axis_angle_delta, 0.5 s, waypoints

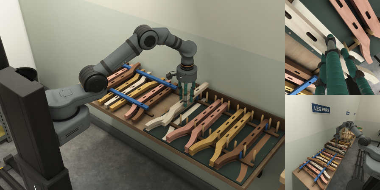R 626 -243 117, -1 0 -100, 2 -100 0, 44. Base. Camera -539 -1075 1159, 59 57 -57, 67 -74 -5

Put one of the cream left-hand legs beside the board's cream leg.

position: 0.0 0.0 -2.0; rotation: 0.20 0.65 0.74 0.5; gripper: 3.2
base: 0.0 0.1 0.0
